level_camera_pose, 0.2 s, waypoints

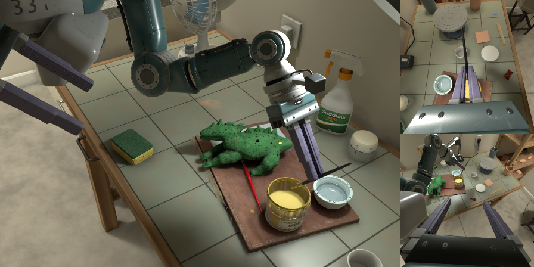R -159 304 424, 74 66 7, 7 3 -100, 80. L 200 504 494, 36 78 -52, -82 0 -57, 6. Camera 690, 0 64 76, 100 0 0
R460576356574566507507503400080 L550626373536578448418500443006

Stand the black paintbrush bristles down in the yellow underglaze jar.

L550629374536578448418500443000
